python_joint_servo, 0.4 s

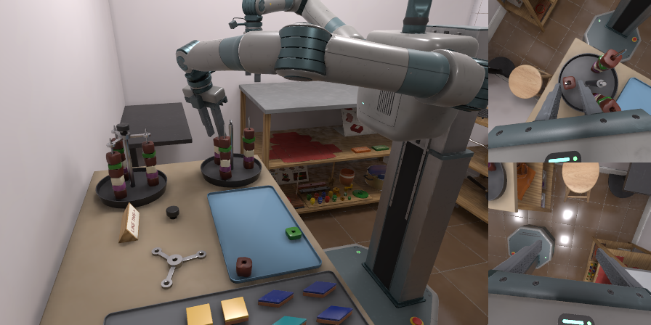R joints -6 114 17 124 -64 85 -142, 408 -444 237, 0 0 -100, 0 -100 0, 128. L joints 102 2 -105 65 -54 79 -84, 620 -112 126, -26 -20 -95, -62 78 0, 39. Torso joints 677. Base. Camera 775 837 496, -23 -87 -44, -97 25 1
right.servo_j([-0.105, 1.997, 0.304, 2.166, -1.118, 1.480, -2.480])
right.gripper.move(0.128)
left.servo_j([1.779, 0.028, -1.839, 1.140, -0.938, 1.380, -1.464])
left.gripper.move(0.039)
torso.move(0.677)
base.move(0.000, 0.000, 0.000)

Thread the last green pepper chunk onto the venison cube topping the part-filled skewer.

right.servo_j([-0.106, 1.998, 0.304, 2.166, -1.118, 1.479, -2.479])
left.servo_j([1.818, 0.106, -1.824, 1.014, -0.915, 1.564, -1.728])
left.gripper.move(0.042)
